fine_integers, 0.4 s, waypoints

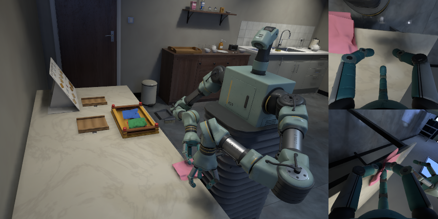R 328 19 17, 32 73 -60, 24 55 80, 6, tips 0 -11 146, 9 5 147, -10 6 147. L 398 191 70, 0 0 -100, -56 83 0, 49, tips 0 33 147, 28 -16 147, -28 -17 147. Base. Camera 867 716 693, -42 -80 -43, -90 42 9
32773,1908,1657,5395,26053,12963,563,0,-1103,14634,893,528,14667,-953,556,14673,39813,19056,7006,9109,-30027,-50,4941,0,3273,14701,2830,-1617,14713,-2830,-1656,14670,0,0,0

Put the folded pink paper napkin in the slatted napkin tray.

32783,1871,1680,5394,26047,12978,0,0,-463,14655,210,110,14692,-239,114,14681,39808,19092,6985,9109,-30027,-48,5008,0,3362,14636,2813,-1621,14719,-2905,-1651,14654,6,-26,0
